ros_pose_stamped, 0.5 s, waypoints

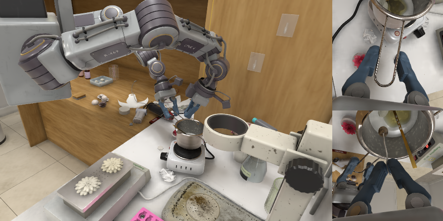R 421 -248 187, -30 27 -92, -47 -87 -10, 1. L 410 -153 138, 8 -64 -77, -99 -12 -1, 22. Base. Camera 66 -769 530, 41 78 -47, 90 -44 5
right_pose: {position: {x: 0.4207, y: -0.2477, z: 0.1869}, orientation: {x: -0.951, y: 0.231, z: 0.179, w: 0.098}}
right_gripper: {position: 0.0007}
left_pose: {position: {x: 0.4101, y: -0.1527, z: 0.1377}, orientation: {x: 0.702, y: -0.624, z: 0.258, w: 0.225}}
left_gripper: {position: 0.0224}
base: {forward: 0.0000, left: 0.0000, turn_left: 0.000}

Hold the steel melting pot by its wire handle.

right_pose: {position: {x: 0.4215, y: -0.2475, z: 0.1237}, orientation: {x: -0.951, y: 0.233, z: 0.177, w: 0.101}}
right_gripper: {position: 0.0000}
left_pose: {position: {x: 0.4101, y: -0.1528, z: 0.1381}, orientation: {x: 0.702, y: -0.624, z: 0.258, w: 0.225}}
left_gripper: {position: 0.0128}
